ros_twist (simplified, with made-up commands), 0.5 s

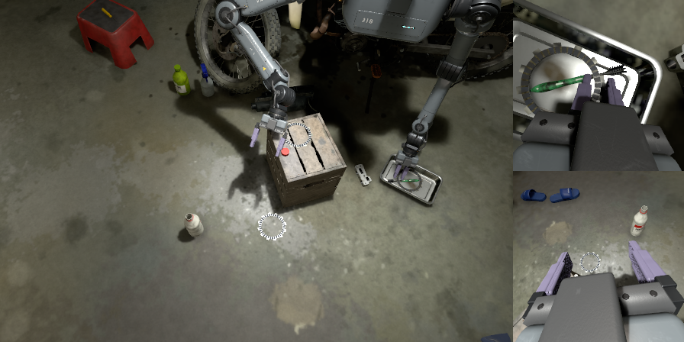R 455 -332 440, 80 -14 -58, -17 -98 0, 94. L 221 303 27, 58 -7 -81, -12 -99 0, 25. Base. Camera 1122 -207 1613, -43 -10 -90, -23 97 0

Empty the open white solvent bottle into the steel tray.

right_twist: {linear: {x: 0.000, y: 0.000, z: 0.000}, angular: {x: 0.00, y: 0.00, z: 0.00}}
right_gripper: {position: 0.094}
left_twist: {linear: {x: 0.001, y: -0.001, z: 0.047}, angular: {x: 0.00, y: 0.00, z: 0.00}}
left_gripper: {position: 0.025}
cmd_vel: {linear: {x: 0.000, y: 0.000}, angular: {z: 0.000}}
